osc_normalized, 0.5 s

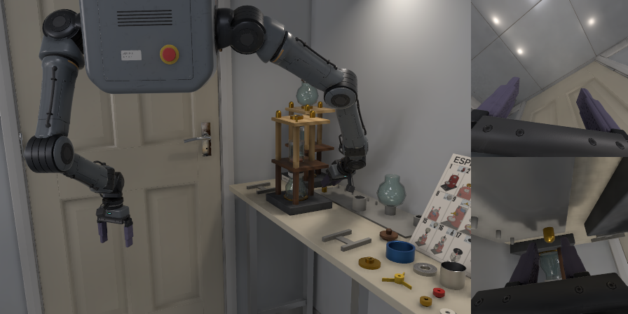R 509 -563 855, 70 32 -64, -42 91 0, 37. L 199 214 746, 0 0 -100, 34 94 0, 94. Base. Camera -1199 -258 1357, 97 4 -22, 3 -100 -2

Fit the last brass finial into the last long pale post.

[0.155, 0.070, -0.145, 0.000, 0.000, 0.000, 0.21, 0.000, 0.000, 0.000, 0.000, 0.000, 0.000, -1.00, 0.000, 0.000, 0.000]
